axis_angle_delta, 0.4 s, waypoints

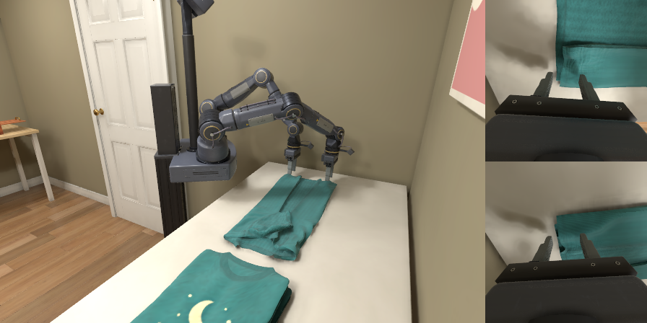R 635 -143 45, -4 -5 -100, -58 -81 7, 54. L 474 -34 44, -5 -5 -100, -58 -81 7, 52. Base. Camera 71 -1331 580, 10 93 -34, 99 -11 -1

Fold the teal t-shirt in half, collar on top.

right position: 0.2 0.3 -2.5; rotation: -0.08 0.22 0.97 0.6; gripper: 5.4
left position: 0.1 0.1 -2.6; rotation: -0.26 -0.94 -0.23 0.3
base: 0.0 0.0 0.1
